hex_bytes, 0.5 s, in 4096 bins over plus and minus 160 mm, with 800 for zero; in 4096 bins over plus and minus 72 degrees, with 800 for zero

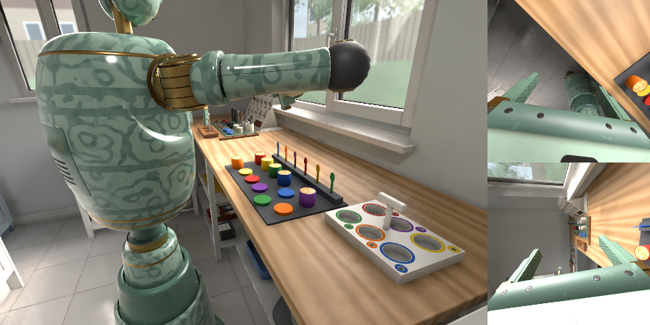R 138 92 985, -4 20 98, 25 95 -19, 110. L -236 232 1192, 0 100 0, 75 0 -66, 110. Base. Camera 419, -2 36 93, 100 4 0

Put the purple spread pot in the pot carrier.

BBCDF4435615B82EEA000800800800800800800000800800800
